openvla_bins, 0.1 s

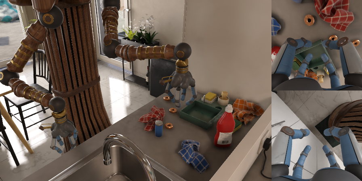R -396 318 1328, 3 88 48, 60 -40 69, 70, tips 0 -45 179, 45 0 179, 0 45 179, -45 0 179. L 241 57 1234, 7 86 51, -91 -16 39, 52, tips 0 37 178, 36 0 177, 0 -35 178, -34 0 178. Base. Camera 1686, -3 -88 -48

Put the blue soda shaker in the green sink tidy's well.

128 128 128 128 128 128 91 128 128 128 128 128 128 128 128 128 128 128 128 116 135 119 128 135 133 75 128 128 128 128 128 128 128 128 128 128 128 128 128 128 128
